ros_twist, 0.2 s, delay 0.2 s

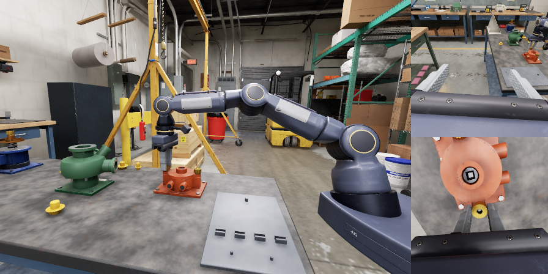R 612 -472 914, -1 0 -100, 59 81 0, 27. L 274 298 1201, 84 -48 -24, -51 -86 -7, 110. Base. Camera 682 234 1145, -30 -94 -17, -95 30 2

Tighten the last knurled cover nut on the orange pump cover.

right_twist: {linear: {x: 0.000, y: 0.000, z: 0.000}, angular: {x: 0.00, y: -0.01, z: -2.06}}
right_gripper: {position: 0.018}
left_twist: {linear: {x: 0.000, y: 0.000, z: 0.000}, angular: {x: 0.00, y: 0.00, z: 0.00}}
left_gripper: {position: 0.110}
cmd_vel: {linear: {x: 0.000, y: 0.000}, angular: {z: 0.00}}
